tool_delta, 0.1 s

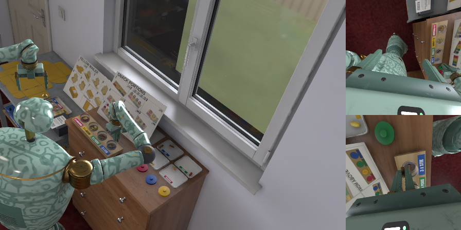R -98 1353 1312, 3 100 0, -70 2 -71, 10. L -516 1073 1322, 0 100 0, 95 0 32, 110. Base. Camera 2404, 10 65 75, 99 -16 0

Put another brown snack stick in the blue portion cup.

R483518500498497504498 L500500500
